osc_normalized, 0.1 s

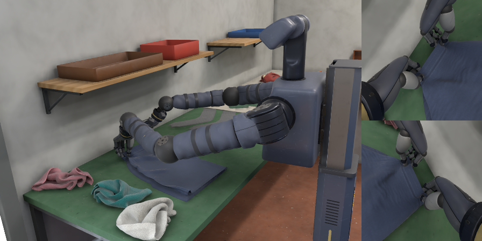R 721 -45 21, 0 1 -100, 85 52 0, 0, tips 14 55 117, 23 58 126, 3 56 125, -13 53 122, -28 53 109. L 731 82 20, 0 0 -100, -84 54 0, 0, tips 15 -54 118, 22 -61 127, 2 -58 126, -12 -52 122, -27 -52 109. Base. Camera -194 1172 647, 48 -82 -32, -87 -49 -5

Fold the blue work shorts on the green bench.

[-0.011, 0.001, 0.049, 0.000, 0.000, 0.000, 1.00, 0.000, 0.000, 0.000, 0.000, 0.000, 0.000, 0.000, 0.000, 0.000, 0.000, 0.000, 0.000, 0.000, 0.000, 0.000, -0.013, 0.001, 0.049, 0.000, 0.000, 0.000, 1.00, 0.000, 0.000, 0.000, 0.000, 0.000, 0.000, 0.002, 0.007, -0.004, -0.001, 0.006, 0.004, 0.000, 0.000, 0.000, 0.000, 0.000, 0.000]
